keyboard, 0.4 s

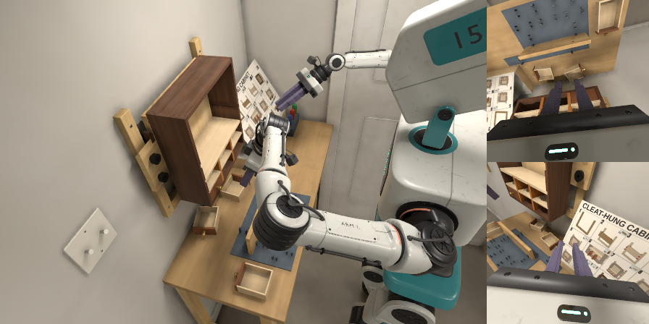R 66 731 1034, -82 53 -20, -24 0 97, 24. L -72 740 666, -37 91 17, -41 0 -91, 32. Base. Camera 1040, -8 70 71, 99 11 0

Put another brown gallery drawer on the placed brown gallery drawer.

R> d1 L> w1 B 25 -3 -10.1
